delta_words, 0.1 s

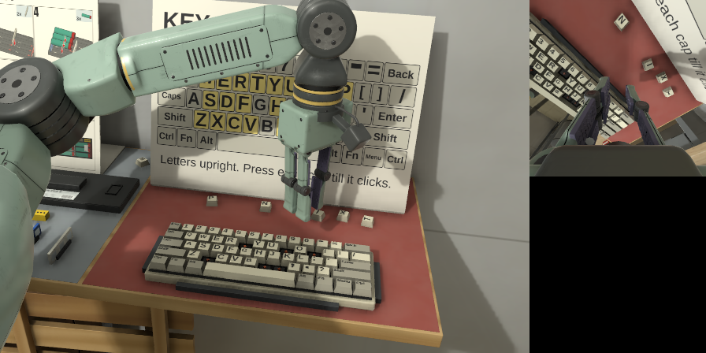R 75 404 632, -1 100 -1, 78 1 63, 24. Camera 474, 2 50 86, 100 -4 0

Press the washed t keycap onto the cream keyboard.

R right 43 away 26 ccw 19
